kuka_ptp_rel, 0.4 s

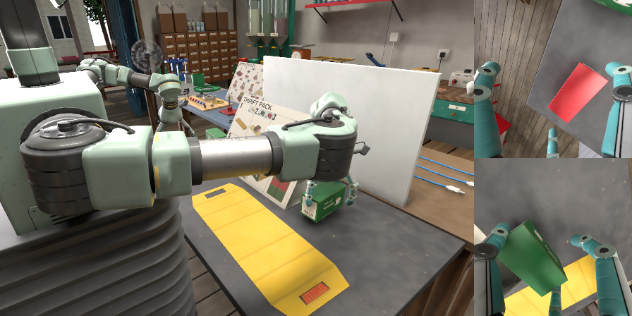R joints 85 21 -90 66 -141 116 -28, 617 -189 91, 2 -21 -98, -82 -56 10, 117, tips 0 -80 147, 35 20 150, -64 45 147. L joints 107 76 -116 122 -149 117 -29, 382 490 120, 4 40 -91, 82 -54 -21, 142, tips 0 92 140, 80 -46 141, -80 -46 141. Torso joints 366. Base. Camera 71 -599 532, 45 78 -44, 85 -52 -4

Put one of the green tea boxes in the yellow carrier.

R: PTP_REL {A1 2.21, A2 9.12, A3 -1.75, A4 19.53, A5 2.21, A6 -3.37, A7 -10.57}
R: GRIP(102.3)
R: SET_thumb({thumb_x 0.0, thumb_y 0.6, thumb_z -0.2})
R: SET_middle({middle_x -1.1, middle_y -1.7, middle_z -1.2})
L: PTP_REL {A1 -0.09, A2 -0.01, A3 0.01, A4 -0.20, A5 0.08, A6 -0.18, A7 -0.06}
